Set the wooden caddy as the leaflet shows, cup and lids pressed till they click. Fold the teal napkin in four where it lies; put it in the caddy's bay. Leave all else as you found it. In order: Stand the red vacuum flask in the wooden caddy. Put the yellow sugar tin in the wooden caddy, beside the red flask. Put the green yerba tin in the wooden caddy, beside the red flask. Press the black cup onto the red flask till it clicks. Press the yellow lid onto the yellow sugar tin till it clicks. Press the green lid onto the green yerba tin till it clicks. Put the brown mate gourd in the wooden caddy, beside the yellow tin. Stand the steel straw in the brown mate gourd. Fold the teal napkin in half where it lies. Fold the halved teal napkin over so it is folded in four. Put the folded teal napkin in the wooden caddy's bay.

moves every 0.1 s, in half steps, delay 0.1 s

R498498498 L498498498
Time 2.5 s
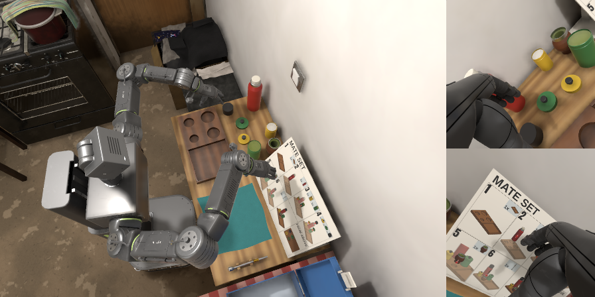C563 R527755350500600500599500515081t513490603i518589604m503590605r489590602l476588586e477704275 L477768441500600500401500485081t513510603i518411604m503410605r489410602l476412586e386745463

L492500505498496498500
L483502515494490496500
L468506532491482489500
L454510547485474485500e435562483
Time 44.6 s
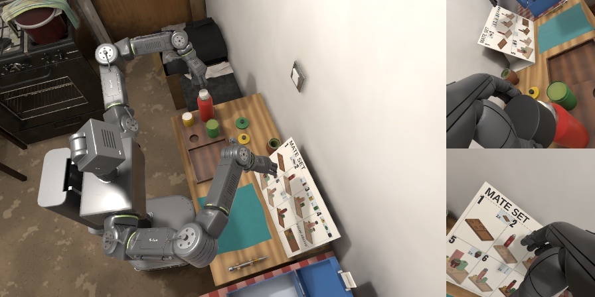C563 R527745350500600500599500515081t513490603i518589604m503590605r489590602l476588586e477694275 L464752459499600501428498569050t512492605i521430605m506429605r491465547l482464543e377712458

L520510473498498498500
hold
L500500494
hold
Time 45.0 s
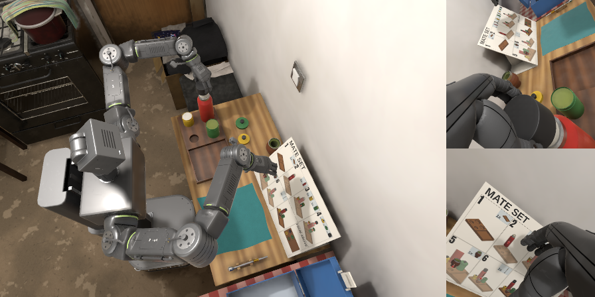C563 R527745350500600500599500515081t513490603i518589604m503590605r489590602l476588586e477694275 L467754454499600500427499568050t512492605i521430605m506429605r491465547l482464543e380715459

Lt509445473r500499500
L498502498
L498514498500500498500
L498526498
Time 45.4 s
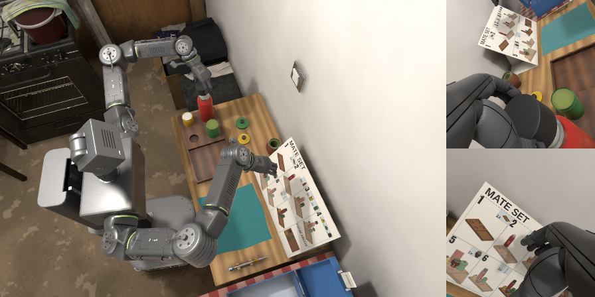C563 R527745350500600500599500515081t513490603i518589604m503590605r489590602l476588586e477694275 L467755454500600500427500568050t516492605i521429605m506430605r491464547l482464543e379715459

L498536498
L498540498
L498542498
L498540498t502445474
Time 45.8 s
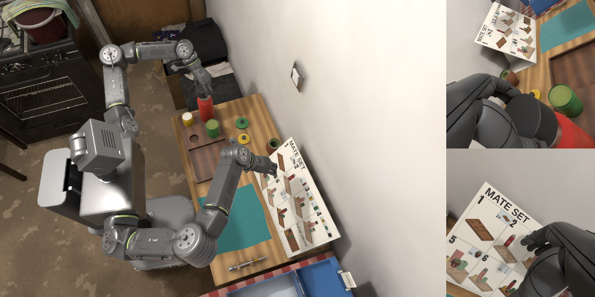C563 R527745350500600500599500515081t513490603i518589604m503590605r489590602l476588586e477694275 L467760454500600500427500568050t518492605i520429605m506430605r491464547l482464543e379715460

L498534498
L498528498
L498524498
L496522498
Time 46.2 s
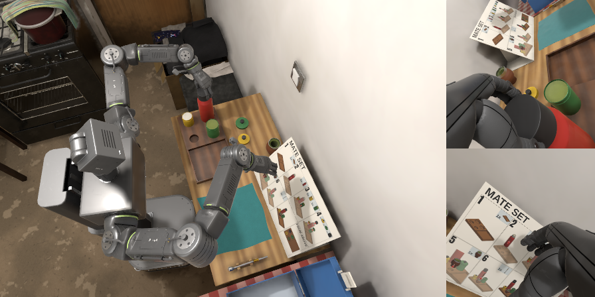C563 R527745350500600500599500515081t513490603i518589604m503590605r489590602l476588586e477694275 L468766454500600500427500568050t515492605i520430605m506430605r491464547l482464543e379716460

L496526498
L498530498
L498530500
hold
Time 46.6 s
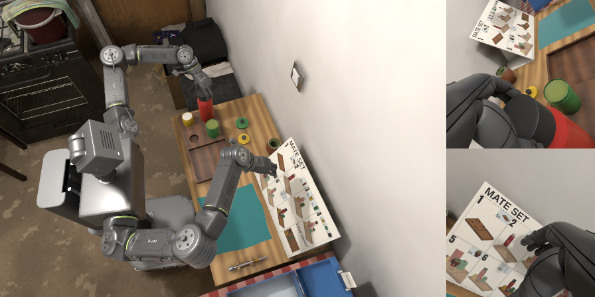C563 R526745350500600500599500515081t513490603i518589604m503590605r489590602l476588586e477694275 L468767454501600501427501568050t513493604i520430605m506430605r491464547l482464543e379717460

hold
L498524500
L498512500
L496498500
L496486500
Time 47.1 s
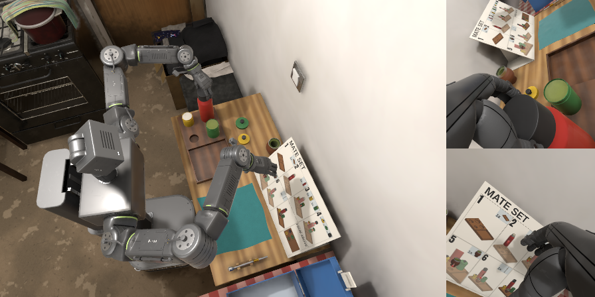C563 R527745350500600500599500515081t513490603i518589604m503590605r489590602l476588586e477695275 L468767454501600500426501568050t513493604i520430605m506431605r491464547l482464543e380717460

L496478498
L496476498502500500500
hold
hold
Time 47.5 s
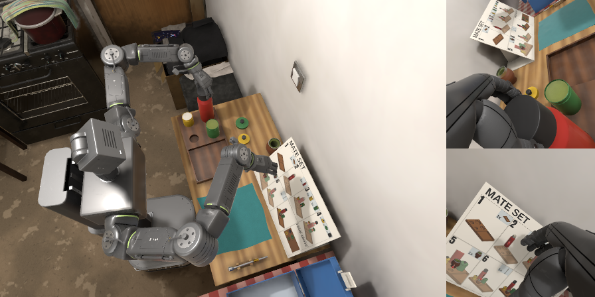C563 R527745351500600500599500515081t513490603i518589604m503590605r489590602l476588586e477695275 L468765455500600500427500568050t513493604i520430605m506431605r491464547l482464543e379717460

hold
hold
hold
L496506498
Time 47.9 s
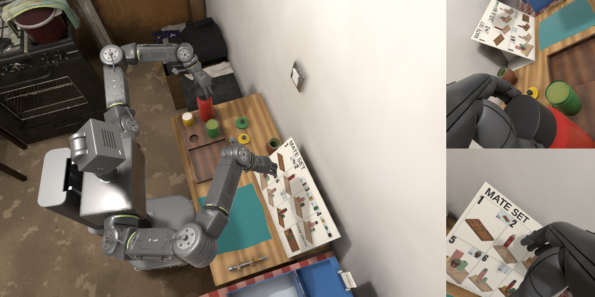C563 R527745350500600500599500515081t513490603i518589604m503590605r489590602l476588586e477694275 L468764454501600500427500568050t513493604i520430605m506431605r491464547l482464543e379716460

L496516496t504454484i498524495m499522493
L496516496t501483499i499508500m500508499
Lt500501500i500499500m500499500
Lt500501500
